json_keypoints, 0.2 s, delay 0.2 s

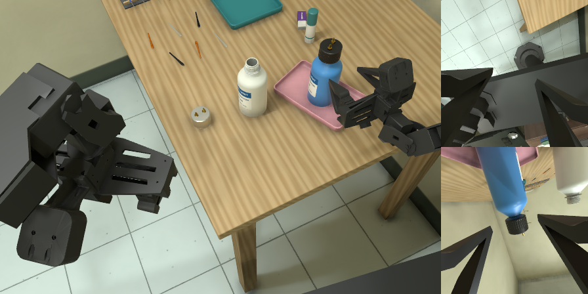R 530 -241 139, 97 16 -16, -16 99 1, 66. L 294 189 322, -3 -2 -100, -50 -87 3, 62. Camera 58 99 772, 53 -7 -85, -27 -96 -8
{"right": {"points": [413.6, -260.4, 159.0, 537.4, -283.3, 138.8, 523.3, -198.5, 139.9]}, "left": {"points": [297.9, 191.1, 442.0, 273.8, 153.2, 323.5, 314.2, 224.1, 320.8]}}

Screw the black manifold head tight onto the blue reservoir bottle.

{"right": {"points": [406.8, -260.7, 211.6, 530.6, -283.3, 191.5, 516.4, -198.5, 192.7]}, "left": {"points": [298.0, 190.9, 442.0, 273.8, 153.1, 323.5, 314.2, 224.1, 320.8]}}
